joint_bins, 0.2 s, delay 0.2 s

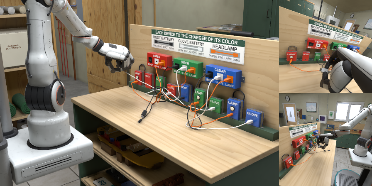R joints -42 -3 126 -81 52 112, 554 256 182, 34 18 -92, 83 -53 20, 3, tips 24 49 154, 26 82 157, 9 64 89, -14 61 79, -31 60 72. Torso joints 517. Base. Camera -312 -1111 570, 55 78 -30, 81 -58 -2

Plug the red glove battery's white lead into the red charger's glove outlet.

127 146 105 130 155 129 0 128 128 128 128 128 128 128 128 128 128 128 128 128 128 128 128 128 128 128
